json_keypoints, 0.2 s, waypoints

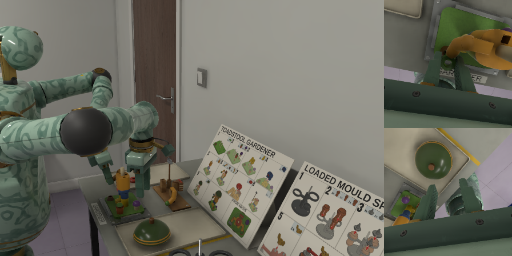R 410 -255 196, 0 1 -100, -57 -82 -1, 37. L 360 60 97, 24 2 -97, 10 -99 0, 22. Base. Camera 194 -1164 654, 35 89 -29, 93 -37 1
{"right": {"points": [409.2, -255.6, 316.1, 426.0, -231.5, 196.3, 393.5, -278.2, 195.9]}, "left": {"points": [330.8, 58.0, 213.6, 361.7, 39.7, 97.2, 357.4, 81.3, 97.0]}, "base": [0.0, 0.0, 0.000]}

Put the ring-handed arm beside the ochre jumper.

{"right": {"points": [409.3, -255.6, 316.0, 426.1, -231.5, 196.2, 393.6, -278.2, 195.8]}, "left": {"points": [330.9, 58.4, 213.3, 362.2, 35.1, 96.9, 356.9, 86.6, 96.7]}, "base": [0.0, 0.1, 0.000]}
